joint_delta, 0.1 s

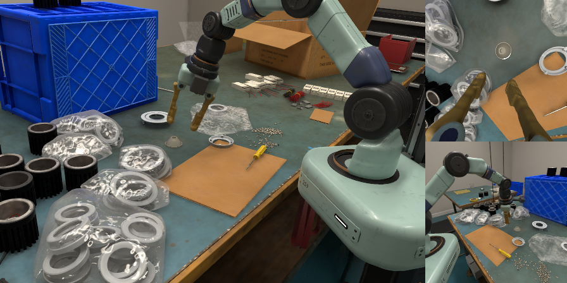R joints 58 37 83 14 47 36, 305 -315 851, 27 -11 -96, -94 20 -29, 40. Torso joints 624. Camera 487 462 1169, -28 -86 -42, -96 28 7

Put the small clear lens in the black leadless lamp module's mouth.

R526561426504496569500
